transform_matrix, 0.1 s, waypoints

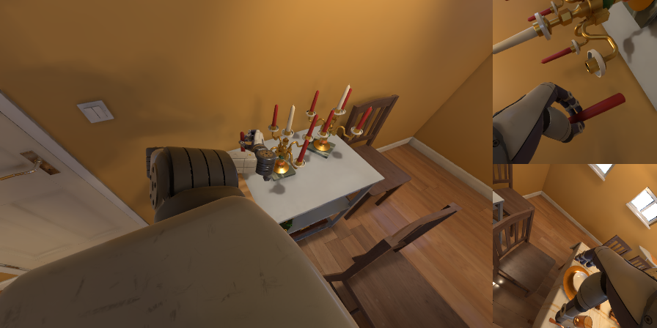R 486 -364 1316, 1 1 -100, 100 3 2, 96, tips 15 -12 123, 21 106 124, 4 106 125, -13 107 122, -28 104 102. L 305 613 1066, -44 84 -32, -88 -47 -1, 14, tips 15 -31 124, 24 -60 125, 6 -60 125, -10 -42 57, -22 -42 51. Base. Head 66 50. Camera 80 71 1601, 26 59 -77, 92 -40 0
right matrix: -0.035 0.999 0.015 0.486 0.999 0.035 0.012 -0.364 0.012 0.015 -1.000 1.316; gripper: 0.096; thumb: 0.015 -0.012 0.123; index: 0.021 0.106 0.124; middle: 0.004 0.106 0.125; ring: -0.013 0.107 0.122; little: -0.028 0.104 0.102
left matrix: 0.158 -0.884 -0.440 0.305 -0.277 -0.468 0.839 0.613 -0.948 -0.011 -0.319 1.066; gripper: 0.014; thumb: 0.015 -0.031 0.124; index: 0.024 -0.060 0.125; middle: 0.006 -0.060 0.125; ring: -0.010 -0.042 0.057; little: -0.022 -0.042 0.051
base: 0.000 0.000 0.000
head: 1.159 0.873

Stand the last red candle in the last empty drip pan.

right matrix: -0.035 0.999 0.015 0.486 0.999 0.035 0.013 -0.363 0.013 0.015 -1.000 1.315
left matrix: 0.138 -0.883 -0.448 0.357 -0.264 -0.468 0.843 0.598 -0.955 0.002 -0.298 1.120; gripper: 0.000; thumb: 0.015 -0.039 0.122; index: 0.023 -0.057 0.124; middle: 0.006 -0.055 0.123; ring: -0.010 -0.043 0.056; little: -0.021 -0.042 0.051
base: 0.000 0.000 -0.001
head: 1.157 0.872
